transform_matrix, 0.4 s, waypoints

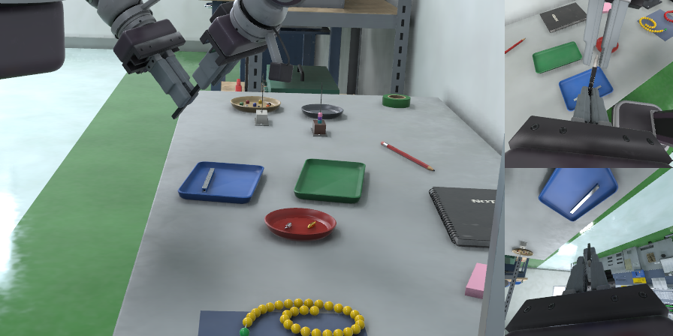R 468 -71 974, 9 71 -70, -99 2 -12, 13. L 473 -19 936, 10 -71 -70, -99 0 -14, 6. Camera -375 -872 1201, 73 61 -30, 65 -76 3
right matrix: 0.069 -0.993 0.094 0.468 -0.706 0.018 0.708 -0.071 -0.705 -0.115 -0.700 0.974; gripper: 0.013
left matrix: -0.097 -0.990 0.098 0.473 -0.703 -0.001 -0.711 -0.019 0.705 -0.138 -0.696 0.936; gripper: 0.006

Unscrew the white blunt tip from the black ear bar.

right matrix: -0.707 -0.700 0.098 0.468 -0.446 0.550 0.706 -0.072 -0.548 0.455 -0.701 0.974
left gripper: 0.000
